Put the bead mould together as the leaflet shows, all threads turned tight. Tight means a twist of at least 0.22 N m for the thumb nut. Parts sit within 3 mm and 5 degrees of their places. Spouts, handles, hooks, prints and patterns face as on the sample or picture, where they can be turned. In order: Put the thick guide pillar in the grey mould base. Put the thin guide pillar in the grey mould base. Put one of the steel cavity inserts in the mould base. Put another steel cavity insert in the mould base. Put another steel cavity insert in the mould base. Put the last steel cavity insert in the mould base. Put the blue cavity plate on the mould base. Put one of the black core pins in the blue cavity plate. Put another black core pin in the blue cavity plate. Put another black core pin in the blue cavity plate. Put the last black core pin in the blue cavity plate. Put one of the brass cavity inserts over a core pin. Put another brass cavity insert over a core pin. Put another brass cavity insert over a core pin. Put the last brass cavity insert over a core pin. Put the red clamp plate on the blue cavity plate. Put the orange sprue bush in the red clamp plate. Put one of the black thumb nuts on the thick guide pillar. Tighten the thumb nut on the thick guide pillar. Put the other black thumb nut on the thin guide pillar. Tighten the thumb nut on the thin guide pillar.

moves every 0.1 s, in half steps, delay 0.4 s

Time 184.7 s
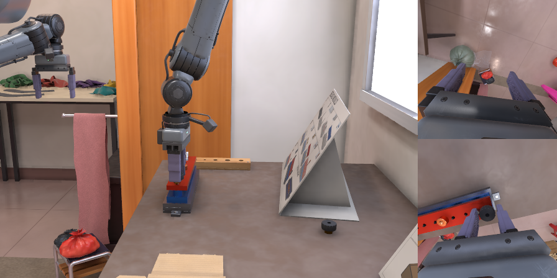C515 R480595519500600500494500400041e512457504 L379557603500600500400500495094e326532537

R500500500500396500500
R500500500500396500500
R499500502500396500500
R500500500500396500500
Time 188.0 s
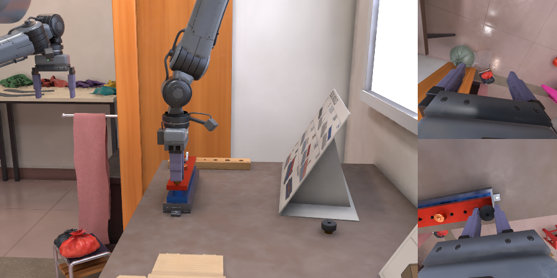C515 R480595519500600500474500403032e512457503 L379557603500600500400500495094e326532537

R500500500499606502500
R500500500499606502500
R500500500499604502500
R500500500499604502500
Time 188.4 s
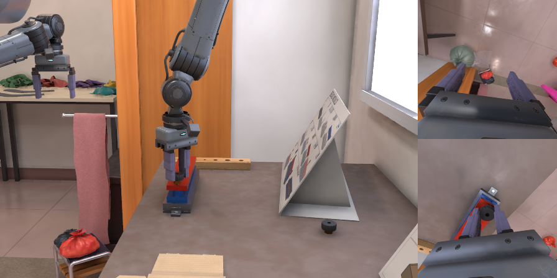C515 R480595519500600501418500443032e512457503 L379557603500600500400500495094e326532537

R500500500499606502500
R500500500499606502500
R500500500501604503500
R500500500501598503510
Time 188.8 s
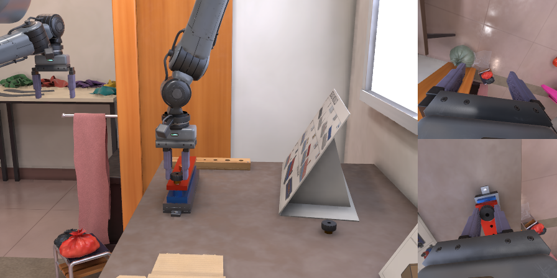C515 R480595519500600501402500519032e512457503 L379557603500600500400500495094e326532537

R500500500501568503509
hold
R500500500502470501500
R500500500502420501500
